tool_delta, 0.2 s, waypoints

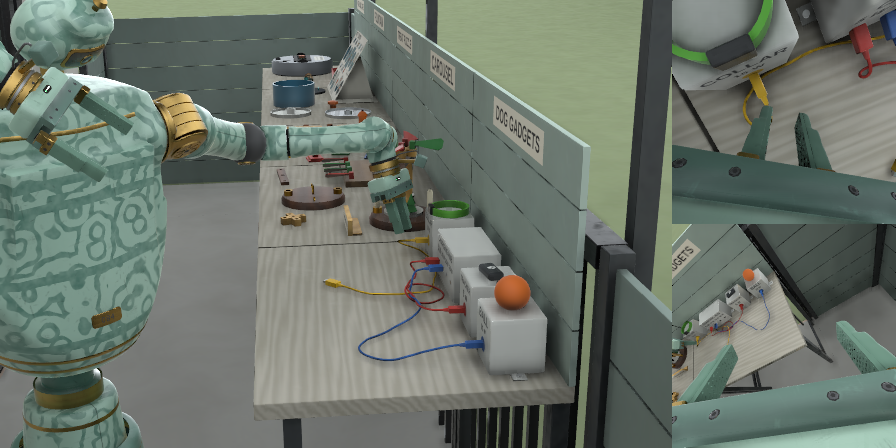R -310 271 1203, 78 61 11, -11 31 -94, 110. L 135 637 1955, 26 95 -17, -53 0 -84, 27. Camera 712, -1 31 95, 100 2 0

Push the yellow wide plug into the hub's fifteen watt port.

R500500500500500500500 L498514498491499523500
